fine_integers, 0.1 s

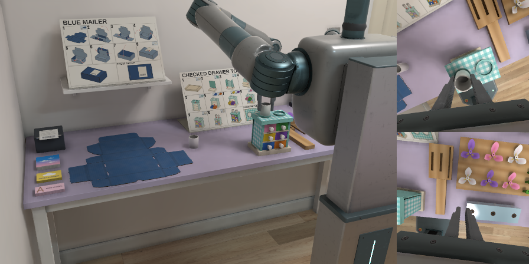R 570 -323 216, 0 0 -100, 0 -100 0, 14. L 522 -1 199, -2 0 -100, -26 -97 0, 42. Base. Camera -884 782 762, 87 -30 -39, -32 -95 1
57023,-32316,21562,-31381,26,-45,1414,52153,-83,19897,-31132,4148,342,4225,0,0,0

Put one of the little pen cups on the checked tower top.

56985,-32313,21603,-31385,27,-61,1414,52228,-44,19714,-31148,4142,246,3624,-2,3,2
